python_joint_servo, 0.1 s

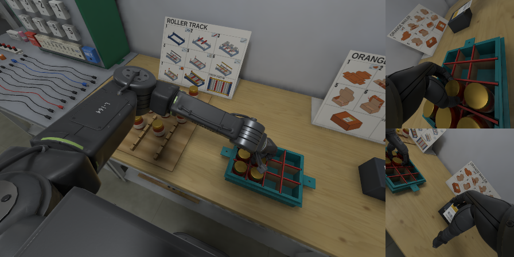R joints 46 122 -54 128 109 -37 -6, 356 -423 243, 0 0 -100, 97 25 0, 81, tips 13 -10 103, 18 89 104, 3 90 105, -11 90 102, -24 88 86. L joints 79 19 -103 105 43 -53 58, 458 -76 68, 0 0 -100, -71 71 0, 34, tips 11 -14 104, 20 -60 105, 5 -60 106, -9 -36 47, -18 -35 43. Torso joints 722. Base. Head 23 52. Camera 122 27 585, 56 24 -79, 39 -92 0
right.servo_j([0.804, 2.123, -0.949, 2.227, 1.901, -0.651, -0.108])
right.gripper.move(0.081)
right.move_thumb(0.013, -0.010, 0.103)
right.move_index(0.018, 0.089, 0.104)
right.move_middle(0.003, 0.090, 0.105)
right.move_ring(-0.011, 0.090, 0.102)
right.move_little(-0.024, 0.088, 0.086)
left.servo_j([1.376, 0.333, -1.795, 1.833, 0.759, -0.928, 1.007])
left.gripper.move(0.034)
left.move_thumb(0.011, -0.014, 0.104)
left.move_index(0.020, -0.060, 0.105)
left.move_middle(0.005, -0.060, 0.106)
left.move_ring(-0.009, -0.036, 0.047)
left.move_little(-0.018, -0.035, 0.043)
torso.move(0.722)
base.move(0.000, 0.000, 0.000)
head.move(0.399, 0.909)

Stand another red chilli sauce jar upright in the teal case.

left.servo_j([1.378, 0.332, -1.797, 1.827, 0.766, -0.919, 0.994])
left.gripper.move(0.020)
left.move_thumb(0.010, -0.014, 0.104)
left.move_index(0.020, -0.059, 0.105)
left.move_middle(0.005, -0.059, 0.106)
left.move_ring(-0.009, -0.037, 0.047)
